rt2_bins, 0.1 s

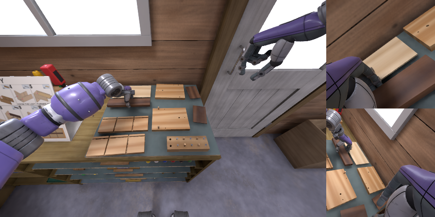R 438 -244 335, 1 0 -100, 82 57 1, 7, tips 15 31 124, 15 63 126, 7 44 74, -10 40 66. L 607 194 48, 0 0 -100, -100 -1 0, 48, tips 15 -15 124, 20 -78 126, 4 -78 126, -12 -78 122. Base. Head 0 49. Camera 160 0 502, 66 0 -76, 0 -100 0

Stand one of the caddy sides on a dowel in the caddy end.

0 128 128 128 128 128 128 235 128 128 128 128 128 128 128 128 128 128 128 128 128 128 125 127 128 127 167 128 128 128 128 128 128 128 128 128 128 128 128 128 128 128 128 128
